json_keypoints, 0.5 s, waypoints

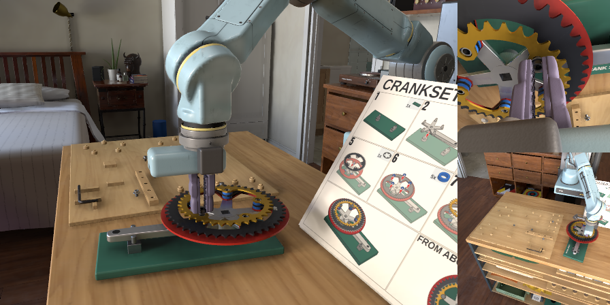R 667 213 921, 0 1 -100, 100 -5 0, 8. Base. Camera 822 714 1156, -34 -89 -29, -93 35 1
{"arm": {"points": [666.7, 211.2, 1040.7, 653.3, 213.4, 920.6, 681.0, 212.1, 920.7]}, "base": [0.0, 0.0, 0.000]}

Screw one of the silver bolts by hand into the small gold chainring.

{"arm": {"points": [668.7, 216.2, 1038.6, 664.5, 227.6, 918.6, 675.2, 204.7, 918.7]}}
